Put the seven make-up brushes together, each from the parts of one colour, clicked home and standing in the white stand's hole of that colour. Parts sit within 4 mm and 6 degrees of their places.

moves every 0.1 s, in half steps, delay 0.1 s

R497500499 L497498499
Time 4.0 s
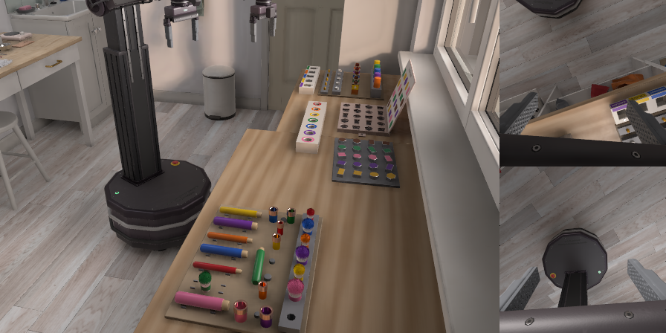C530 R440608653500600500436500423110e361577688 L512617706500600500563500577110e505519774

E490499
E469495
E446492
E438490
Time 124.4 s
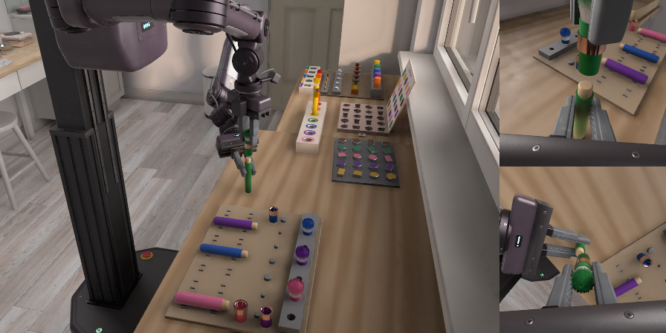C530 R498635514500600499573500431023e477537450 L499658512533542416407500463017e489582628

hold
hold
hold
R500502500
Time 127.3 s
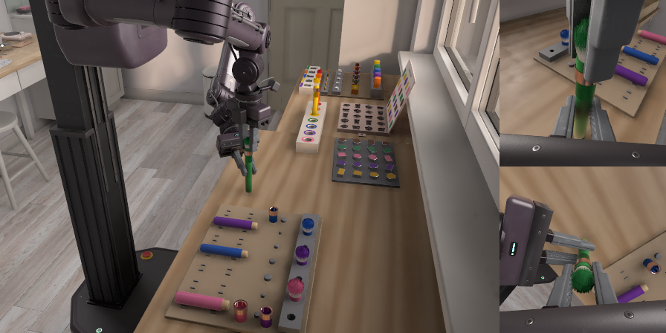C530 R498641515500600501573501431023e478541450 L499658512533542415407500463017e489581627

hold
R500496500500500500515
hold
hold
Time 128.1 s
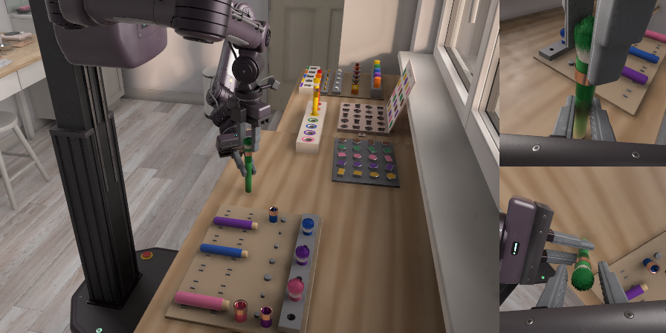C530 R498640515500600501573501431038e478541450 L499659512533542416407500463017e489581627

R496448493500502500500e494458493
R493436485500506500500e490438492 L498498502
R488448466500516500500e477448472 L505496513500498500500
R484472446500524502497e469480454 L514492528500494500500
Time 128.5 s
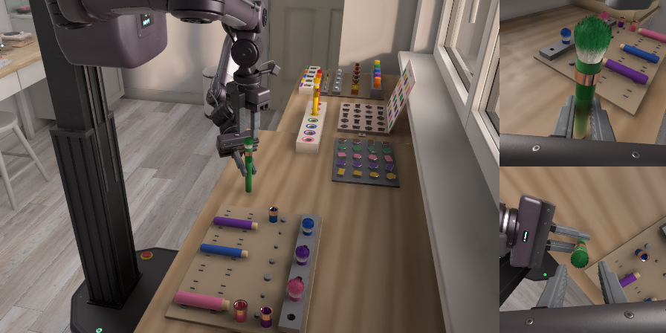C530 R498628512500600501570500429038e476532448 L499658513533542416407500463017e489581627

R480498431500530502500e463506443 L527486549500488500500
R479518423500534500500e458514442 L540478569500484500500
R476534421500534500500e454520443 L544470580500482500500
R476544421500534500500 L547462584500482498500
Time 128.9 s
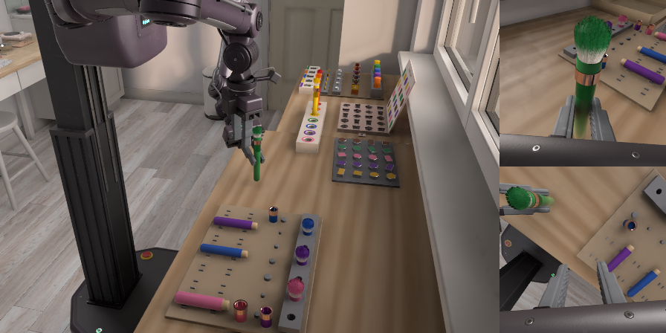C530 R494629497499600501551501414035e468531436 L506655525541543420411500454017e487576635

R476548421498534500500 L545462584500482498500
R476548421498536500500 L547466584500482500500
R476548421500536500500 L548474586500482500500
R478548419500534498500 L549484590500482500500
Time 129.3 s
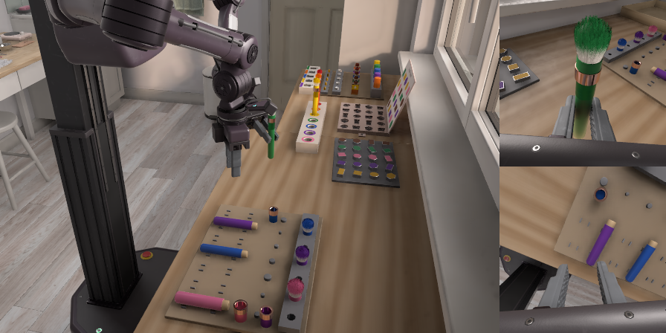C530 R489640479499600501526501403035e456537424 L517647544552543426418500442017e480566648

R478548421498534498500e450518468 L551492591500480500500
R476548421498534500500e451516474 L551498591502480500500
R478546421500534500500e450514476 L551498591502480500500
R477546425500534500500e450518478 L549498592500480500500
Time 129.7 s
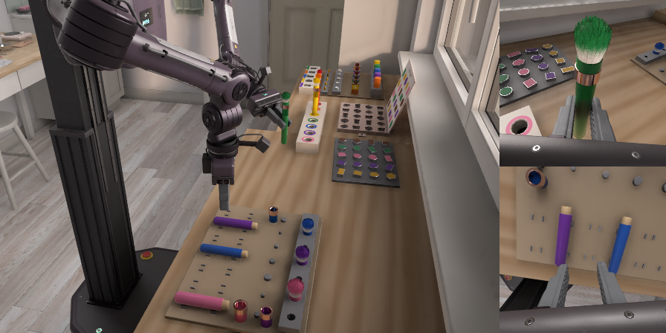C530 R484651462499600500500500400035e444541416 L529646564562543435428500431017e473559656

R481548434500530500500e458530485 L549500593500480500500
R484546446500524500500e467528489 L549498593500480500500
R491534469500514498500 L549498593500480500500
R495522487 L549498593500480498500
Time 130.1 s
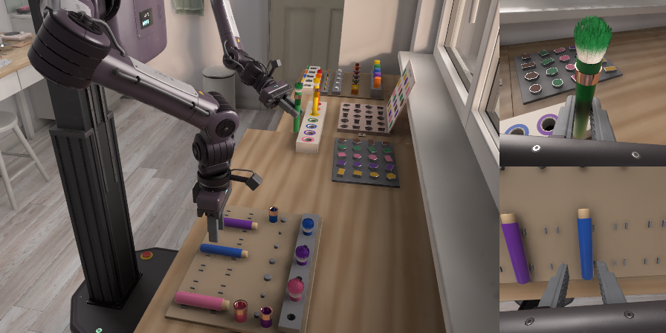C530 R480661448499600501479500402035e434547412 L540646585571543445439500421017e467555660

R497510497498502500500 L549498593500480498500
L547498592500480500500e498490502
L544500587500482500500
R498500500 L539502575500484498500
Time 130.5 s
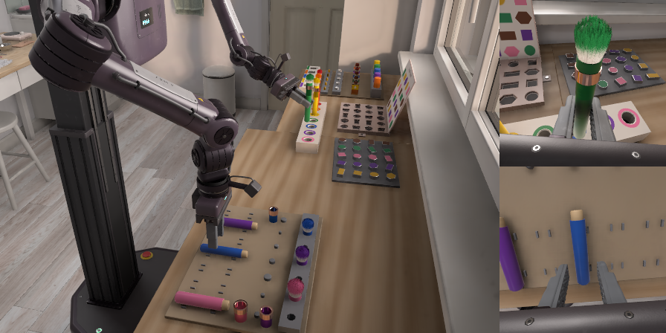C530 R480663447499600500477500403035e434548413 L551646606579543456452500413017e465552662

L525506550500488498500
L514504526500492498500
L505502511
hold
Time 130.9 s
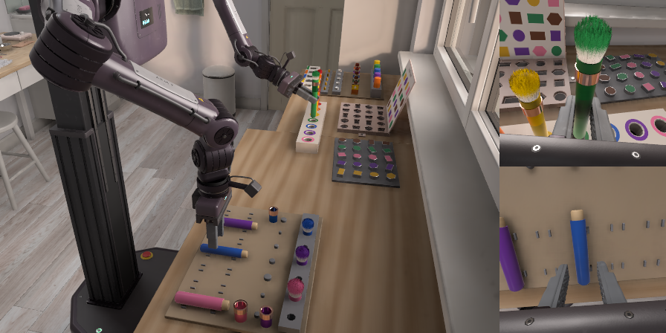C530 R480664447499600500478500403035e434548413 L557647616583542462459500409017e465553661

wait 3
L498498498
L497498497
hold
hold
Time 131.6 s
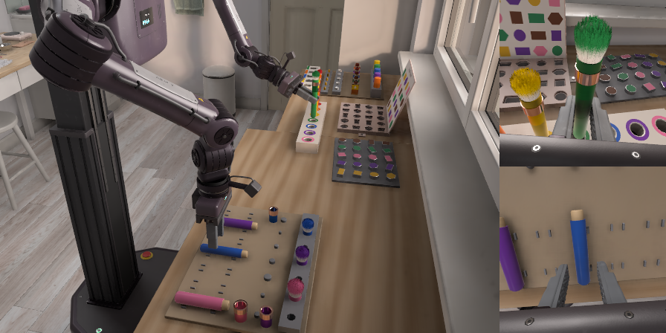C530 R480664447499600500478500403035e434548413 L557647615583542462459500409017e466553661

hold
R498508500 L498504500502500500500
R498518500502500498500 L498510500
R498526500 L500518500
R500530500 L500524500
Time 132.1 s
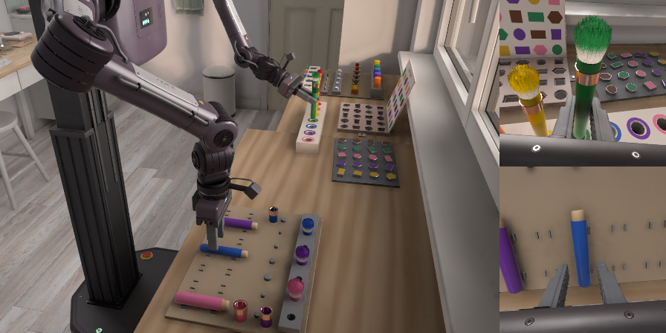C530 R480666448500600500478500403035e434549413 L557648615583542463459500409017e466554661

R500526500 L498528498
R498520500 L498528498
L498520500
R498502498 L498514500
